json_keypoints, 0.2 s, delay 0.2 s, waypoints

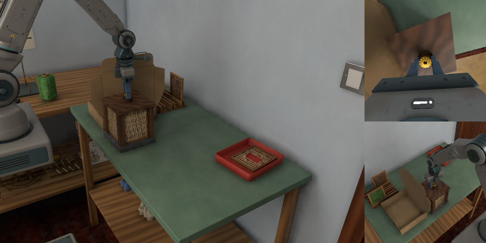R 511 46 212, 1 0 -100, -20 -98 0, 31. Base. Camera 24 -1081 720, 50 74 -46, 84 -55 3
{"arm": {"points": [510.1, 46.2, 332.0, 516.4, 71.3, 212.1, 506.1, 21.5, 211.9]}, "base": [0.0, 0.0, 0.000]}

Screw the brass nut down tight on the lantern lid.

{"arm": {"points": [511.5, 45.3, 332.1, 520.8, 51.0, 212.2, 503.6, 40.5, 212.0]}}
